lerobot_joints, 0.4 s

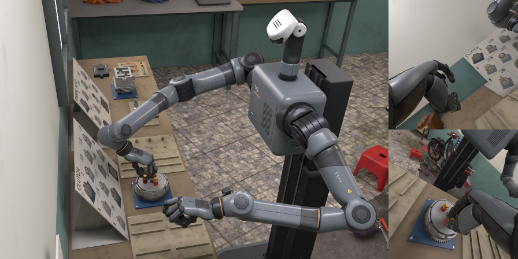R joints 72 21 -63 53 108 -107 -118, 555 -48 96, -5 1 -100, -97 25 5, 9, tips 17 33 124, 24 56 125, 6 62 125, -13 40 67. L joints -24 56 -3 129 -6 -19 57, 528 307 198, 64 -12 -75, -74 14 -66, 13, tips 17 -26 108, 26 -67 110, 6 -44 75, -13 -40 67. Torso joints 711. Base. Camera 731 1221 1154, -23 -80 -55, -97 25 4
{"right_j1.pos": 72.3, "right_j2.pos": 21.2, "right_j3.pos": -63.1, "right_j4.pos": 53.2, "right_j5.pos": 107.7, "right_j6.pos": -107.5, "right_j7.pos": -117.7, "right_grip.pos": 9, "right_thumb_x.pos": 16.9, "right_thumb_y.pos": 33.5, "right_thumb_z.pos": 123.5, "right_index_x.pos": 24.3, "right_index_y.pos": 55.8, "right_index_z.pos": 125.0, "right_middle_x.pos": 5.6, "right_middle_y.pos": 61.9, "right_middle_z.pos": 124.6, "right_ring_x.pos": -13.1, "right_ring_y.pos": 40.5, "right_ring_z.pos": 66.9, "left_j1.pos": -23.8, "left_j2.pos": 56.1, "left_j3.pos": -3.3, "left_j4.pos": 128.8, "left_j5.pos": -5.7, "left_j6.pos": -18.6, "left_j7.pos": 56.9, "left_grip.pos": 14, "left_thumb_x.pos": 17.2, "left_thumb_y.pos": -25.7, "left_thumb_z.pos": 108.0, "left_index_x.pos": 25.8, "left_index_y.pos": -67.0, "left_index_z.pos": 109.5, "left_middle_x.pos": 5.6, "left_middle_y.pos": -43.8, "left_middle_z.pos": 75.0, "left_ring_x.pos": -13.1, "left_ring_y.pos": -40.1, "left_ring_z.pos": 66.7, "t1.pos": 710.8, "forward.pos": 0.0, "left.pos": 0.0, "turn_left.pos": 0.0}

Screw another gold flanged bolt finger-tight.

{"right_j1.pos": 62.1, "right_j2.pos": 37.1, "right_j3.pos": -57.4, "right_j4.pos": 76.1, "right_j5.pos": 110.3, "right_j6.pos": -83.9, "right_j7.pos": -81.7, "right_grip.pos": 0, "right_thumb_x.pos": 17.9, "right_thumb_y.pos": 42.1, "right_thumb_z.pos": 121.5, "right_index_x.pos": 24.2, "right_index_y.pos": 52.2, "right_index_z.pos": 123.2, "right_middle_x.pos": 5.6, "right_middle_y.pos": 57.9, "right_middle_z.pos": 123.6, "right_ring_x.pos": -13.1, "right_ring_y.pos": 40.5, "right_ring_z.pos": 64.4, "left_j1.pos": -23.8, "left_j2.pos": 56.1, "left_j3.pos": -3.3, "left_j4.pos": 128.7, "left_j5.pos": -5.7, "left_j6.pos": -18.5, "left_j7.pos": 56.9, "left_grip.pos": 14, "left_thumb_x.pos": 17.2, "left_thumb_y.pos": -25.8, "left_thumb_z.pos": 108.0, "left_index_x.pos": 26.0, "left_index_y.pos": -67.1, "left_index_z.pos": 109.5, "left_middle_x.pos": 5.6, "left_middle_y.pos": -43.8, "left_middle_z.pos": 75.1, "left_ring_x.pos": -13.3, "left_ring_y.pos": -40.1, "left_ring_z.pos": 65.9, "t1.pos": 711.0, "forward.pos": 0.0, "left.pos": -0.1, "turn_left.pos": 0.0}
